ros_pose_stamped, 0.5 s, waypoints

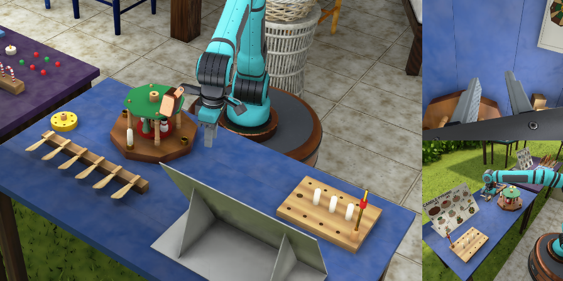R 779 258 164, 0 0 -100, 96 27 0, 34. Camera 1942 958 1230, -67 -40 -62, -54 84 5
pose: {position: {x: 0.7791, y: 0.2578, z: 0.1642}, orientation: {x: 0.602, y: 0.798, z: 0.001, w: 0.001}}
gripper: {position: 0.0337}

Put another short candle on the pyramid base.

pose: {position: {x: 0.7204, y: 0.4757, z: 0.1532}, orientation: {x: 0.806, y: 0.592, z: 0.003, w: -0.002}}
